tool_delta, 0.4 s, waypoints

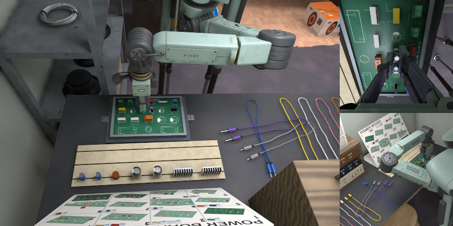R -52 637 496, 0 100 1, -7 -1 100, 10. Base. Camera 694, 5 81 59, 100 -6 0

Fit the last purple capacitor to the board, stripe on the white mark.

R500499501501499492490 B500500500
